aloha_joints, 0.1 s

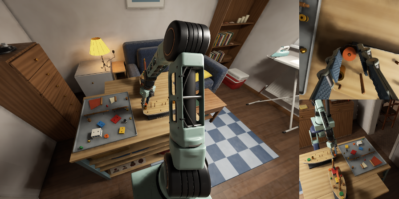R joints 15 35 14 106 -3 32 -31, 553 -9 929, 15 10 -98, 49 -87 -1, 36. Torso joints 394. Base. Head -16 45. Camera -2 113 1533, 68 -19 -71, -27 -96 0
[0.270, 0.604, 0.247, 1.849, -0.053, 0.555, -0.547, 0.26, 0.394, 0.000, 0.000, 0.000, -0.277, 0.785]

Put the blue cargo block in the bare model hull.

[0.269, 0.568, 0.253, 1.845, -0.046, 0.594, -0.542, 0.26, 0.394, 0.000, 0.000, 0.000, -0.276, 0.784]
